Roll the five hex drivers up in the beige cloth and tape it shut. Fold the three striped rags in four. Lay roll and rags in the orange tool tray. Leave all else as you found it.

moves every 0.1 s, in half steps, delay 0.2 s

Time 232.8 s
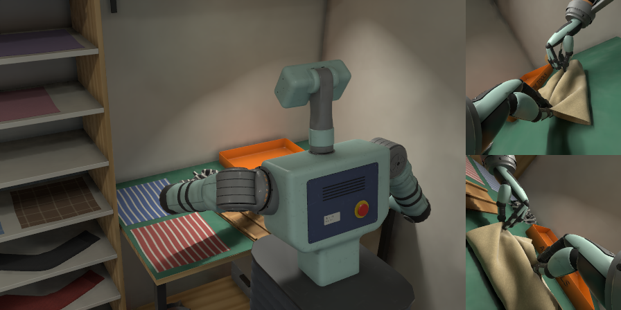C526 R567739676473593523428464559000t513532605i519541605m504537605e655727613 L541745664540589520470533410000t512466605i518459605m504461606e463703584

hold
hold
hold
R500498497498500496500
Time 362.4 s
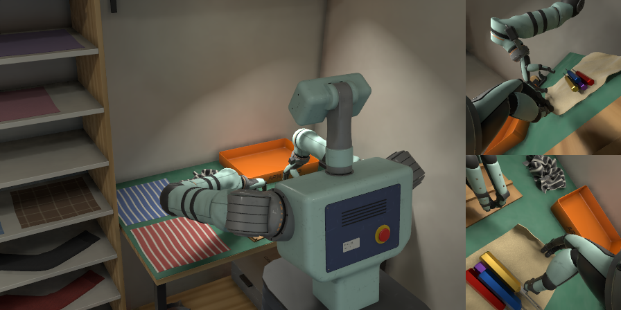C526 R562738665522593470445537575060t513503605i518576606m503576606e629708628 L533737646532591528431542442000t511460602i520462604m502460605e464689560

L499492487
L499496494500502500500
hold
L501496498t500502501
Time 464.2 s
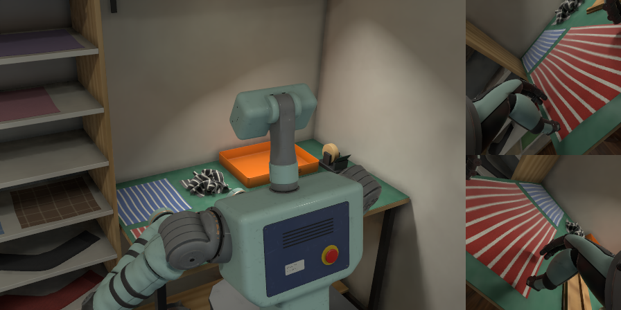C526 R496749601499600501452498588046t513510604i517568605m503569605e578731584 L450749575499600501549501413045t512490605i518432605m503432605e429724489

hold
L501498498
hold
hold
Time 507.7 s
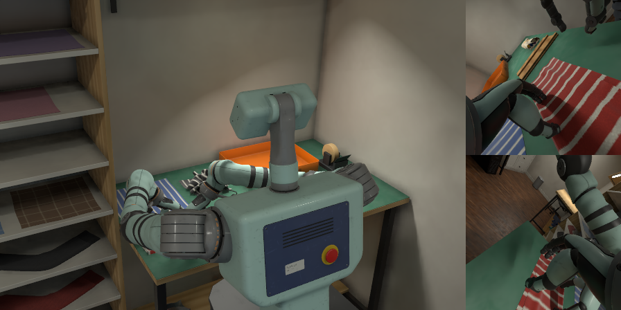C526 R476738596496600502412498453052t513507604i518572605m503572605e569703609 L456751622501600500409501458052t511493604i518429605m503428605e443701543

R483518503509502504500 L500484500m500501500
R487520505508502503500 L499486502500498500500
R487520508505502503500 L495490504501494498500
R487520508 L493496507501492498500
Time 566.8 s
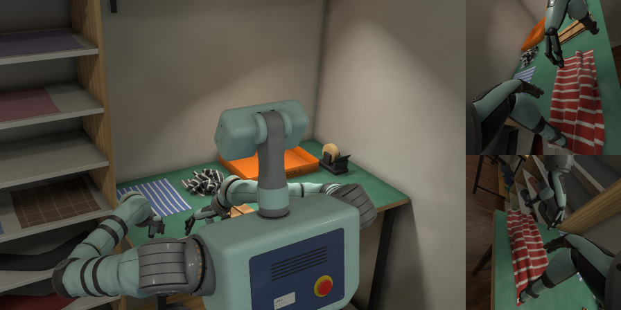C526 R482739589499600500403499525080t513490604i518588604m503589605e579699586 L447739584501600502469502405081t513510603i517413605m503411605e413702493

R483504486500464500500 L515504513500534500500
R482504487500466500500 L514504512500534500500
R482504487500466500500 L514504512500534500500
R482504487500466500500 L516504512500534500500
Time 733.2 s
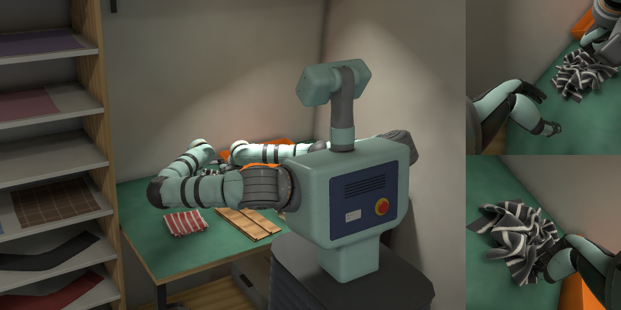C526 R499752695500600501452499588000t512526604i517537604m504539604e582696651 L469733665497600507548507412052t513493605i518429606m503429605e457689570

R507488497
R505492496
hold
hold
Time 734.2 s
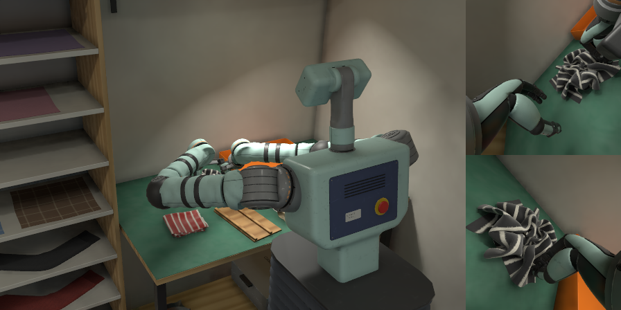C526 R501750695500600501452499588000t512526604i517537604m504539604e584696653 L469733665497600507548508412052t513493605i518429606m503429605e457689570

R526476499 L504502508505500503500
R525476496502500501500 L505504511507500505500
R527476492 L507506515507500505500
R530478492 L509508519507500505500
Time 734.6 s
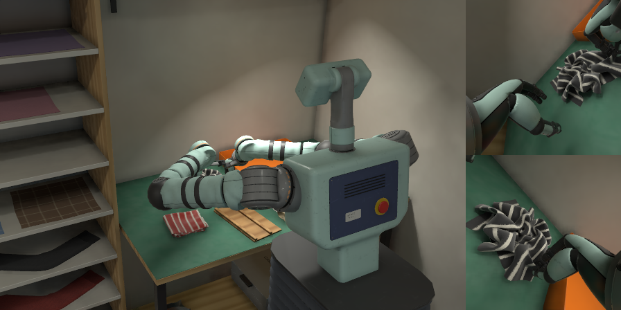C526 R505745695499600501452498588000t512526604i517537604m504539604e591698656 L469734667494599511548512413052t513493605i518429606m503429605e458691571

R531478490 L509510521509500504500
R533478489 L511512523509500504500
R533480489 L511512523507500505500
R530482489 L511510520507500505500
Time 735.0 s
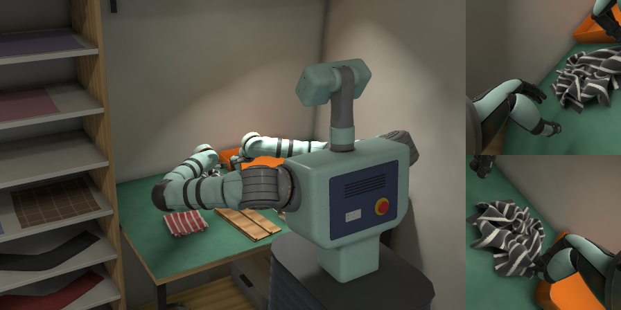C526 R511741693499600502452497588000t512526604i517537604m504539604e598699659 L470737672491598516548518414052t513493605i518429606m503429605e461694574

R523484492 L507506515507500505500
R515490493 L506504509
R508494496
hold
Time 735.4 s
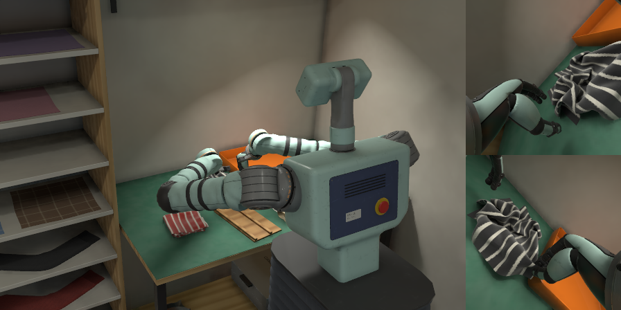C526 R516738691499600502452497588000t512526604i517537604m504539604e602700661 L472739676488597520547523415052t513493605i518429606m503429605e463696576

hold
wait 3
R498498499
hold
hold
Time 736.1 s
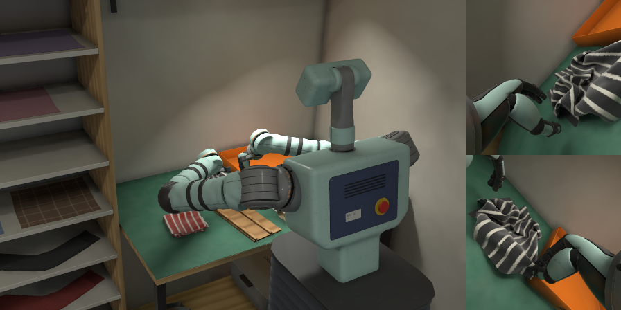C526 R517738691499600502452498588000t512526604i517537604m504539604e603700661 L472740676488597521547524415052t513493605i518429606m503429605e464697576

hold
R506494499 L503498500t500498500m500501500
R507492497 L503500500498500499500t500493500i500506500m500507500
R511490495 L504502501495500497500t500488500i500511500m500512500
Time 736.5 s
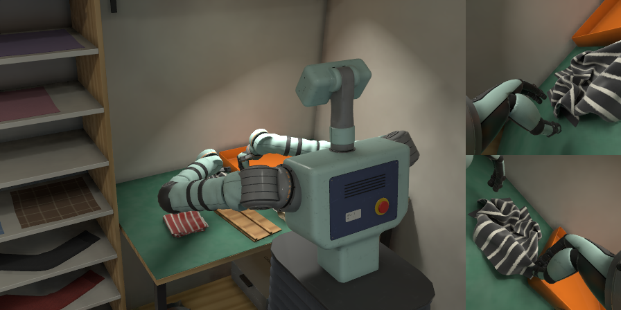C526 R516738691499600502452498588000t512526604i517537604m504539604e603700661 L472740676488597521547524415051t513493605i518429606m503429605e464697576

R513486495 L504502501493500495500t500488500i500512500m500512500
R515484493e510492507 L504502501493500495500t500489500i500512500m500511500
R516484494 L507504500493500495500t500496500i500506500m500506500
R516484494 L507504500493502495500t500496500i500505500m500504500
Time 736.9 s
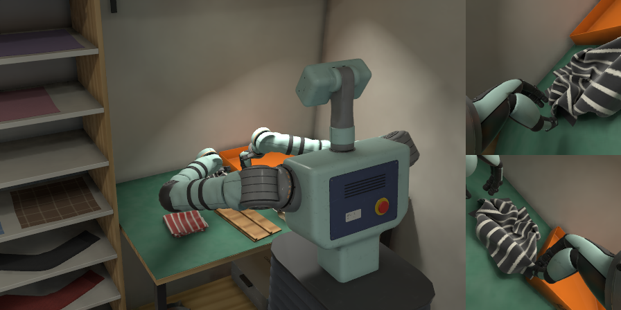C526 R519736690499600502452498588000t512526604i517537604m504539604e605700662 L473741677491598516548518414025t513480605i518442606m503442606e464696578

R516484494 L504506501492502497500t500498499i500503499
R513486495 L504506501492500497500t501492498i500506498m500503499
R511488495498500499500 L504506501t500499500i500502500m500501500
R510490497 L505506503498500499500t500495499i500503499m500502499
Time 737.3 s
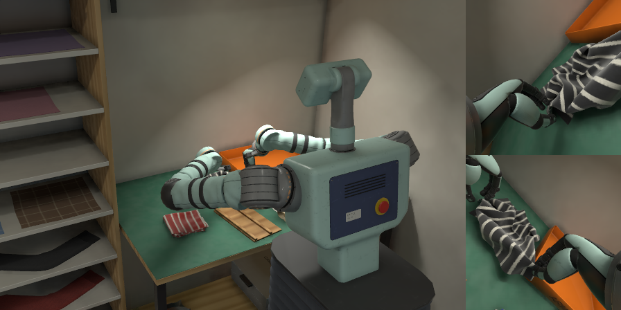C526 R522733689499600502452498588000t512526604i517537604m504539604e608699663 L474743677494599511548512413016t513475604i518448605m503446605e466696580

R508492496 L503508502t500502501i500498501m500499500
R507494497 L502506501
L503502500t500502501i500497501
hold
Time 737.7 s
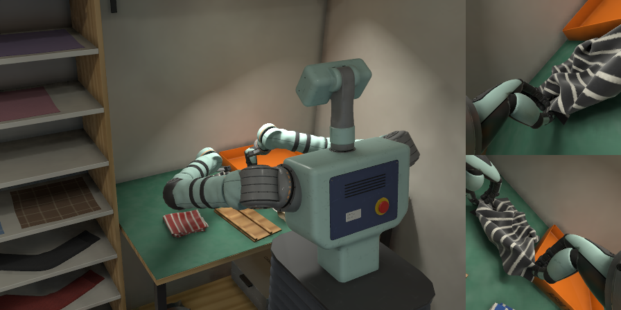C526 R523732689499600501452498588000t512526604i517537604m504539604e609699663 L474746678495599510548511413014t513474604i518448605m503447605e467697581

hold
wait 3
L501498491
L503498482
L504498473498500499500
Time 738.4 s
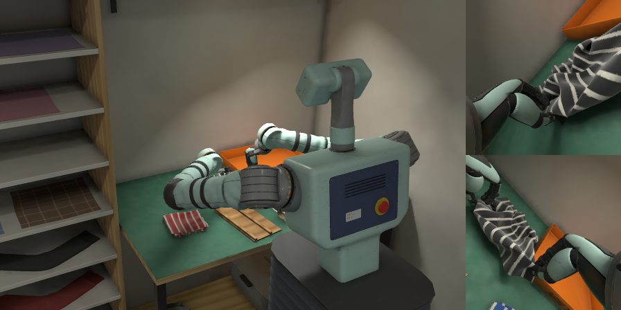C526 R523732689499600501452499588000t512526604i517537604m504539604e609699663 L474746678495599510548511413016t513475605i518446605m503446605e467697581

L505500469
L507504473
L508508479
L509510487
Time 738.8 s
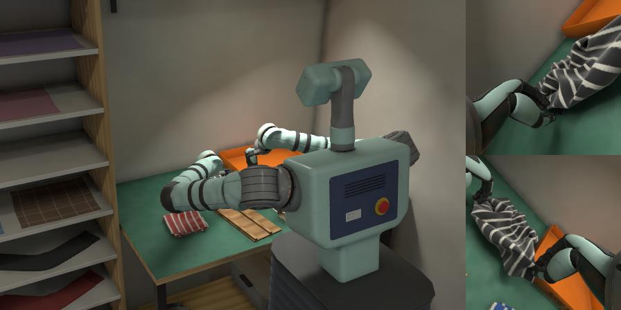C526 R523732689499600501452499588000t512526604i517537604m504539604e609699663 L475747672495599509548510413016t513475605i518446605m503446605e464698576

L512510494
L510508503
L506506509e508498516
L502502514
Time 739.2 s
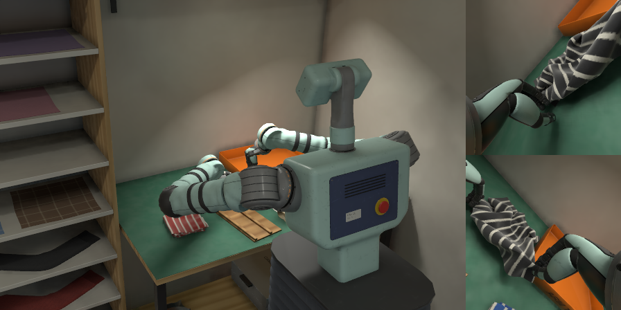C526 R523732689499600501452499588000t512526604i517537604m504539604e609699663 L477749670495599509548510413016t513475605i518446605m503446605e465700576

L500500517
L499498519
L497496518
L497496515
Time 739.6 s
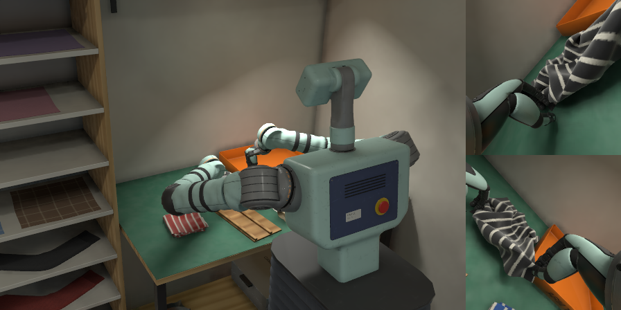C526 R523732689499600501452499588000t512526604i517537604m504539604e609699663 L477751674496599509548510413016t513475605i518446605m503446605e467699579

L495496514
L496496512
L499496509
hold
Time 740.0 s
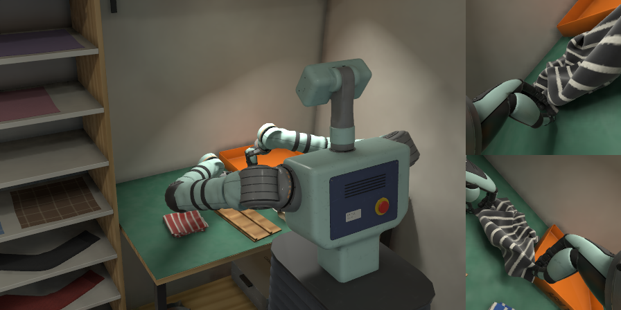C526 R523732689499600501452499588000t512526604i517537604m504539604e609699663 L476751677495600509548510413016t513475605i518446605m503446605e468699581

hold
hold
L499498502
L497498505
L497496505
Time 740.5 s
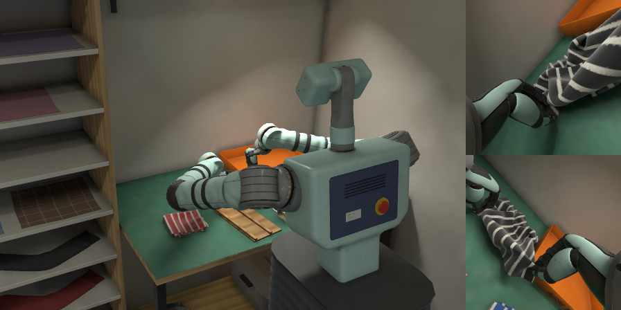C526 R523732689499600501452499588000t512526604i517537604m504539604e609699663 L475751679495599509548510413016t513475605i518446605m503446605e469698583

L497496505502498501500
L499500502
hold
L501500498
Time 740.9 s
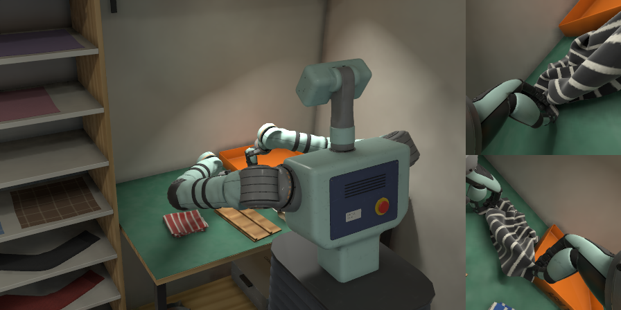C526 R523732689499600501452499588000t512526604i517537604m504539604e609699663 L475751680495599509548511413016t513475605i518446605m503446605e470698583

hold
hold
hold
L500502497t500500499
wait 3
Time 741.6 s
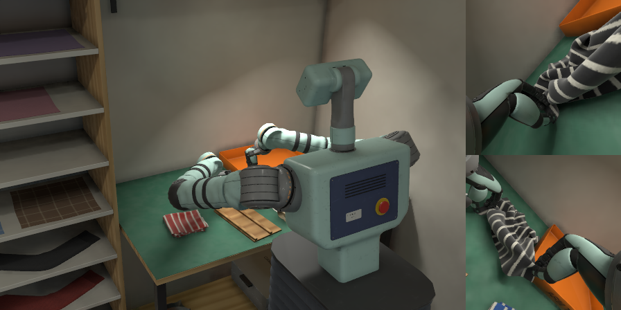C526 R523732689499600501452499588000t512526604i517537604m504539604e609699663 L475751680495599510548511413016t513475604i518446605m503446605e470699584

Lt500502500i500501500
Lt500498500i500503499m500501500
Lt501493499i500506498m500502499
Lt501491498i500506498m500503499
Lt501493498m500502499
L501498496t500503500i500495501m500495501
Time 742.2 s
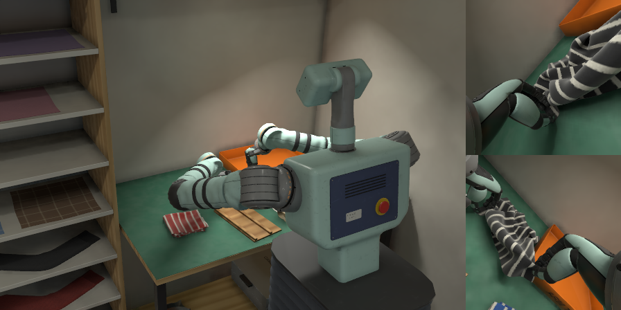C526 R523732689499600501452498588000t512526604i517537604m504539604e609699663 L475751680495599509548511413011t513473604i518451604m503448604e470699584

L504496491500500500500t499517502i500483502m500486501
L505496489498500499500t499524502i500477502m500483501
L505496489t499523501m500485500
L504498488t499520500i500490500
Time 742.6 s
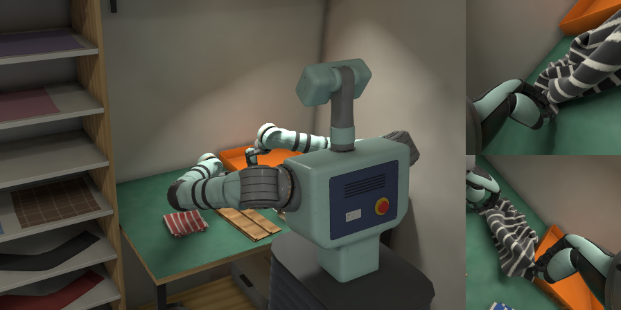C526 R523732689499600501452499588000t512526604i517537604m504539604e609699663 L475751679495599509548510413028t513478604i518438606m503437605e469699583

L504500488498502499500t500517500i500495500
L505500489t500514499m500499500
L504502488i500500499
L504502488
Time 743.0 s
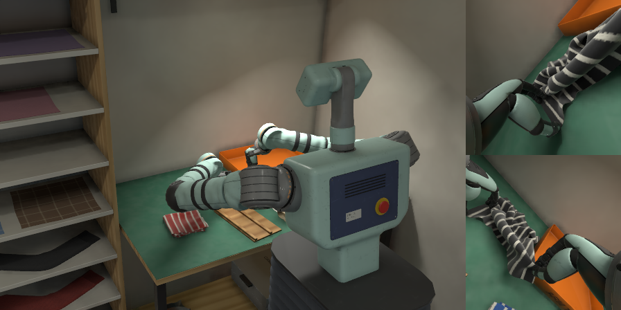C526 R523732689499600501452499588000t512526604i517537604m504539604e609699663 L475751677496600508548509413053t513494604i518428606m503428605e468699581

L504502488497500500500t499497501i500501500m500502500
L504502488t500488501i500505501m500504500
L504502488t500483499i500508500m500506499
L504502488500500500500t499487499
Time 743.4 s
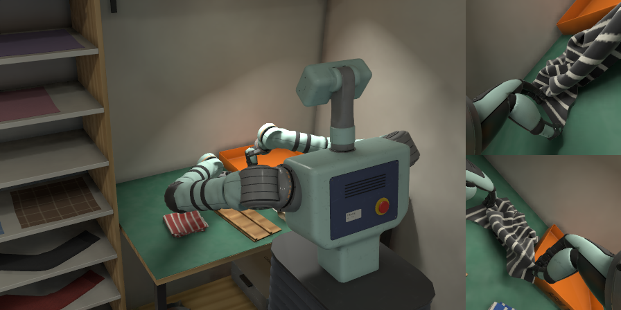C526 R523732689499600501452499588000t512526604i517537604m504539604e609699663 L476751675496600507548508412049t514491604i518430605m503430605e468699580

L503502490t499491499i500505499m500505500
L501500491498500499500m500505501
L501500491t498512501i500492501m500494501
L502500494t497516501i500491501
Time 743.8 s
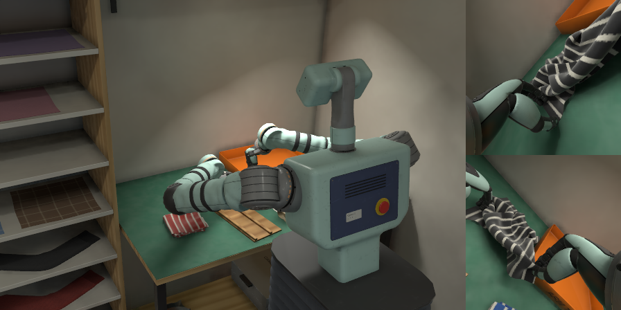C526 R523732689499600501452499588000t512526604i517537604m504539604e609699663 L477751673497600506548507412032t515481604i518437605m503436605e467699579

Lt497519500
Lt497518500m500497500
Lt498516499
Lt498514499
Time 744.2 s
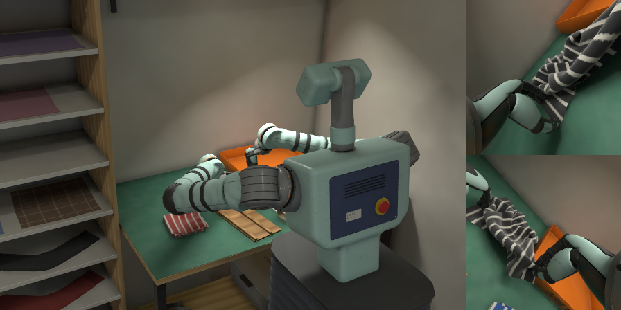C526 R523732689499600501452499588000t512526604i517537604m504539604e609699663 L477751673497600506548507412048t513490604i518429606m503429605e467699579

Lt498512499
hold
Lt499509499
Lt499508499
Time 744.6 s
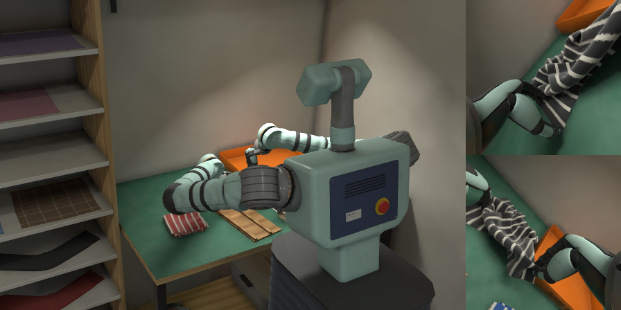C526 R523732689499600501452499588000t512526604i517537604m504539604e609699663 L477751673497600506548506412055t512497605i518429606m503429605e467699579

Lt500507499
L500504497500500500500t500505499
L501504498496500499500
L503504500494500498500t500504500
L502504501497500498500t500503500
L500504500498500499500t500502500
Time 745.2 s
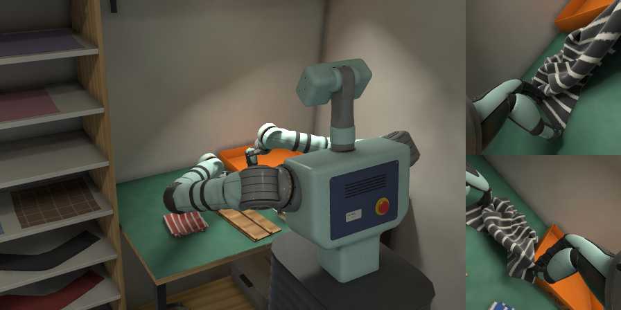C526 R523732689499600501452499588000t512526604i517537604m504539604e609699663 L477751673498600503548503412056t512497604i518429606m503429605e467699580

Lt501501500
Lt501500500
Lt501499500m500499500
Lt501498500
Lt501497500
Lt501496500
hold
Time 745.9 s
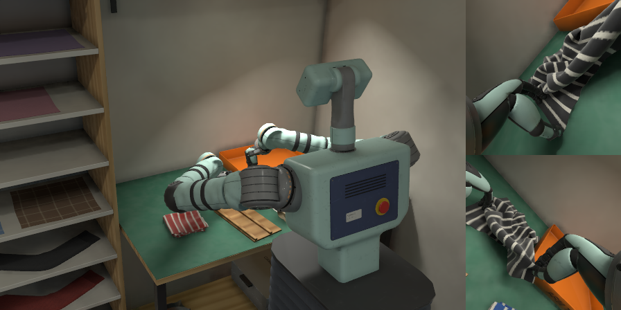C526 R523732689499600501452498588000t512526604i517537604m504539604e609699663 L477752673499600502548502412056t512497604i518428606m503428605e467699580

Lt502495500i500500499
hold
Lt502494500
Lt502493500
hold
L500504500500500500500t502492501
hold
Lt502491501
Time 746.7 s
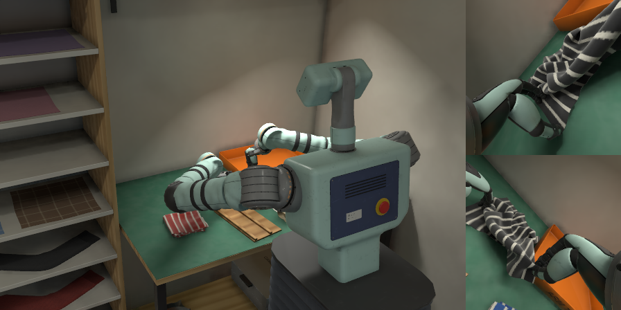C526 R523732689499600501452498588000t512526604i517537604m504539604e609699663 L477752673499600502548502412055t512496604i518429605m503428605e467699580

Lt501497500i500506500m500505500
Lt500499500
L502502501i500506500
L501502498i500505500m500505500
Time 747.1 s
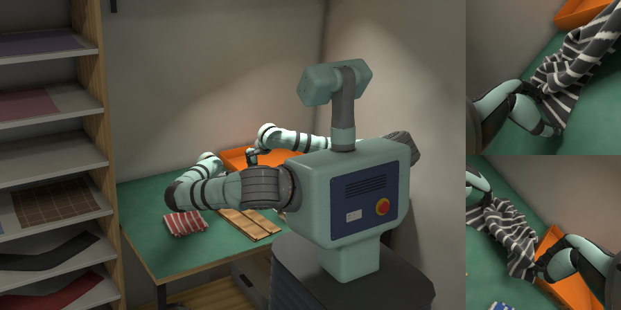C526 R523732689499600501452498588000t512526604i517537604m504539604e609699663 L476752673499600501548502412053t512497604i518433605m503429605e467698581

L502504497t501498500i500504500m500505500
Li500504500
L502502497i500504500m500505500
hold
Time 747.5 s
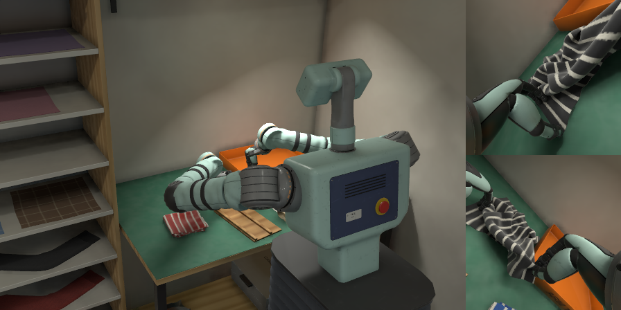C526 R523732689499600501452498588000t512526604i517537604m504539604e609699663 L476752673499600501548502412050t512497604i518438605m503431605e467698580

L501504498i500504500m500505500
Lm500501500
Li500503501
Li500503501
Li500505500
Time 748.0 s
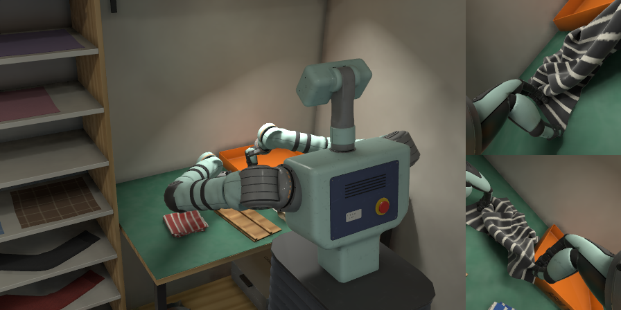C526 R523732689499600501452498588000t512526604i517537604m504539604e609699663 L476752673499600502548502412047t512497604i518443605m503432605e467699580

Li500507500
Lt500496500i500503499
Lt500492501i500505499m500502500
Lt501487500i500508497m500504499
L502504497t501487500i499509498
hold
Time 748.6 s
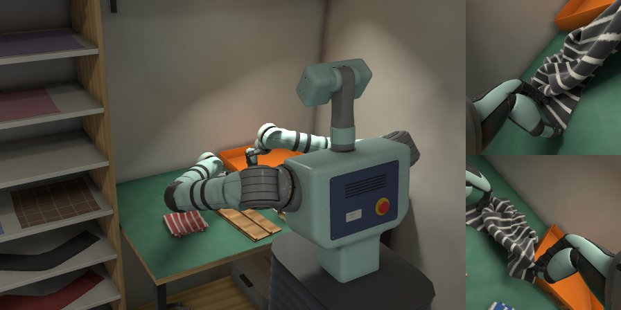C526 R523732689499600501452498588000t512526604i517537604m504539604e609699663 L476752673499600502548502412043t512495604i518445606m503433605e467699580

Lt501488499i500503499m500502500
Lt501488499i500503499m500502500
Lm500502500
Lt501488499i500502500m500502500
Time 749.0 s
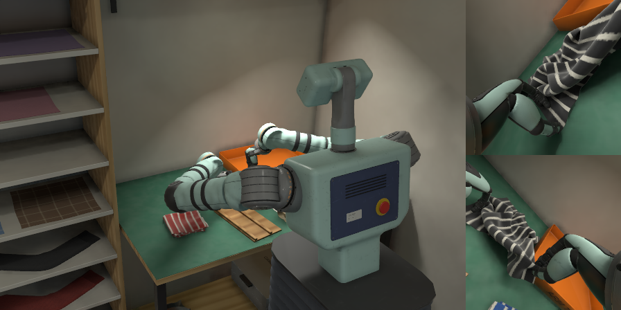C526 R523732689499600501452498588000t512526604i517537604m504539604e609699663 L477752673499600501548501412032t512491604i517455603m503438604e467698580

Lt501488499i500502500m500502500
Lm500502500
Lt501488499i500502500m500502500
L500502500t501488499i500502500m500502500
Lm500502500
Lt501489499i500502500m500503500
L500504500t501489499i500502500
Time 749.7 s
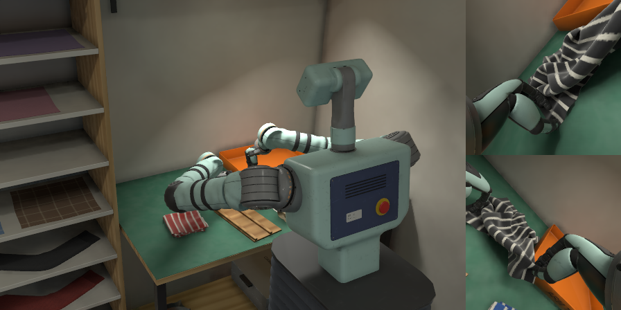C526 R523732689499600501452498588000t512526604i517537604m504539604e609699663 L477752673499600501548501412023t512486604i517458603m503442604e467699580

Li500503500m500502500
Lt501489499m500502500
L499504502t501489499i500503500m500503500
Lt501488498
Lt501487498i500503499m500503500
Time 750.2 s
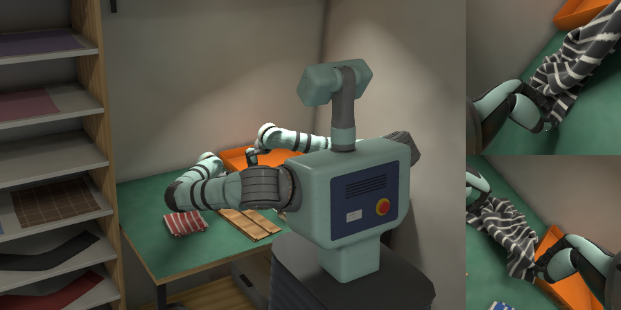C526 R523732689499600501452498588000t512526604i517537604m504539604e609699663 L477752673499600501548501412019t512484604i517461603m503444604e467699580

L499502502
Lt501488498i500502499m500502500
Lt501490498i500502499m500502499
Lm500502500
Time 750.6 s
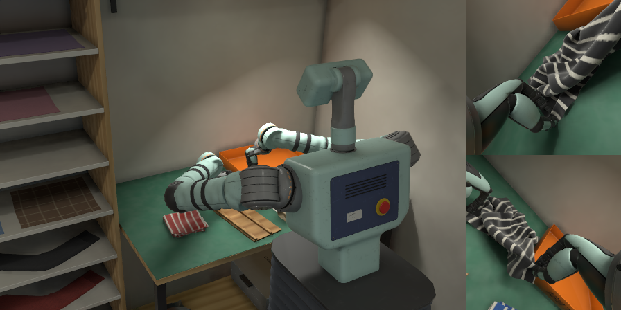C526 R523732689499600501452499588000t512526604i517537604m504539604e609699663 L477752673499600501548501412011t512479604i517464603m503448604e468699581

Li499502500
Lt501492499
L501498498500500500500t501489497i499505498m500502499
Lt502485496i499508496m500504499
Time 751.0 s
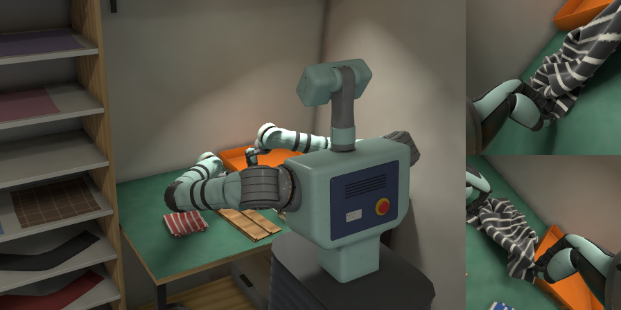C526 R523732689499600501452498588000t512526604i517537604m504539604e609699663 L477752673499600501548502412007t513477604i517464603m504450604e467699580

L500498500502500501500t502485496m500504499
hold
L501494498t501484496m500503500
L502490497
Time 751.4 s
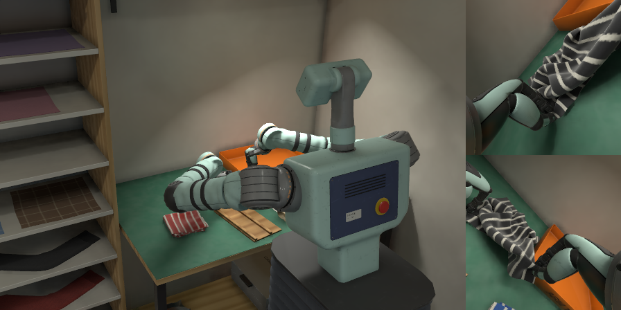C526 R523732689499600501452499588000t512526604i517537604m504539604e609699663 L477752673499600501548502412004t513475604i518464603m504453603e467699580

L502488497t501484495
L503486495t502484495i498510495m500502499
L503488495
L502492497
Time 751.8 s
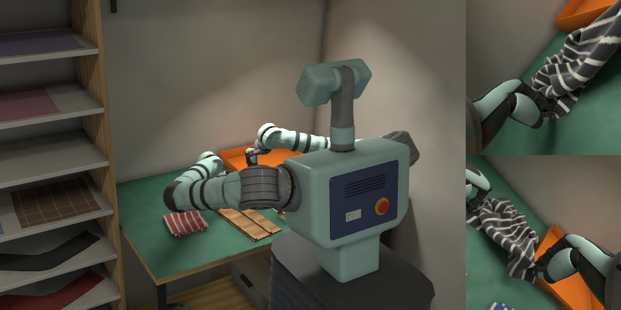C526 R523732689499600501452499588000t512526604i517537604m504539604e609699663 L477750673499600502548502412001t512473604i518462604m504456603e467698580

Lm500501500
hold
hold
R501494498 L502490497
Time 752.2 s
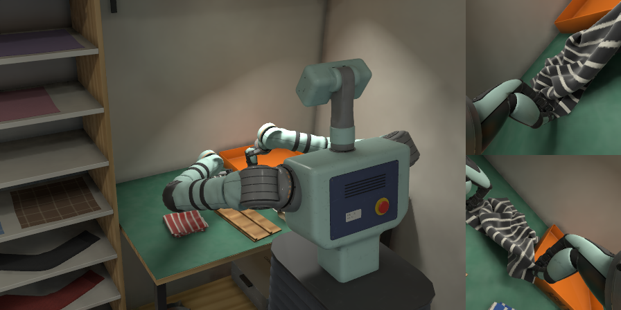C526 R523732689499600501452499588000t512526604i517537604m504539604e609699663 L477749673499600502548502412001t512472604i517461604m503457603e466698580

R501492498 L503480495
R501490498 L502468494
R501488498 L501460491
R500486500 L504454491
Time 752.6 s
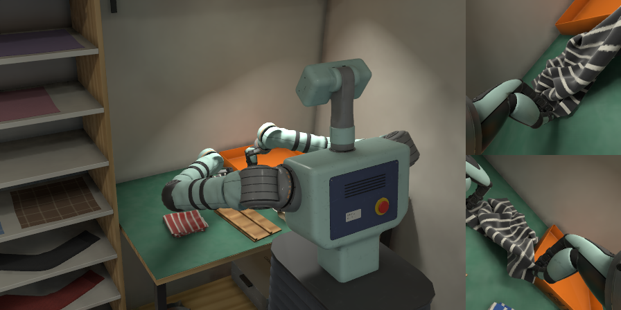C526 R523731689499600501452499588000t512526604i517537604m504539604e609699664 L477746672499600502548502412001t512472604i517461604m503457603e465696579

R500484500 L501450491
R501482498 L501450491
R502478497 L503448490
R502468497500502503500 L504444488
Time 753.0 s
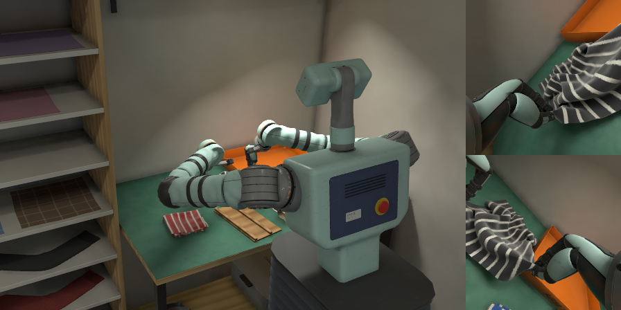C526 R523728689499600501452499588000t512526604i517537604m504539604e609697664 L477736670499600502548502412001t512472604i517461604m503457603e463692578

R502460497 L505440486
R502454494500500500500 L506438485
R503450492 L504436483498500499500e489464502
R503448492 L503436485e489462502
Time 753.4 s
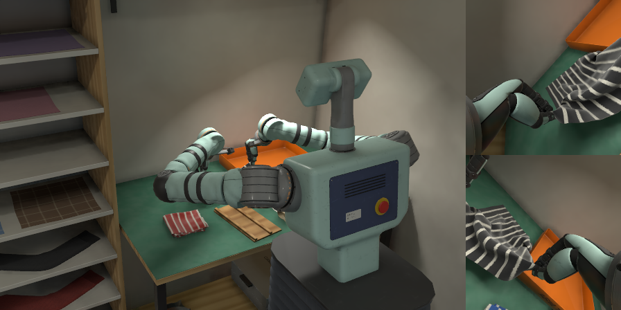C526 R523720689498600502452498588000t512526604i517537604m504539604e608694665 L478723668499600502548502412001t512472604i517461604m503457603e460687577

R505446493 L506436485
R507448490 L508436481
R508446486502500501500 L509436480502500501500
R512446479 L513440475503500502500
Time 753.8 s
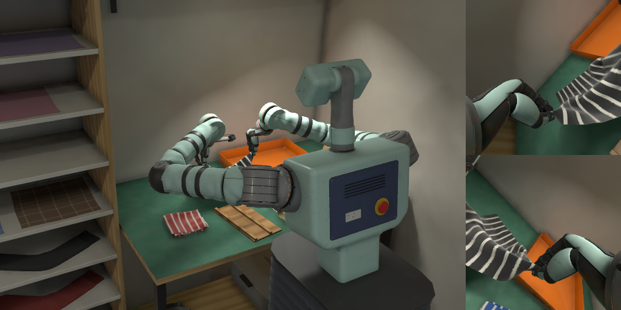C526 R524709687498600502452498588000t512526604i517537604m504539604e607689667 L479710664499600502548502412000t512472604i517461604m503457603e457678576

R517446473504500501500 L516442470503500502500
R516446470504500501500 L518442468503500502500
R516444470503500502500 L518444468503500502500
R518448471503500502500 L518446468
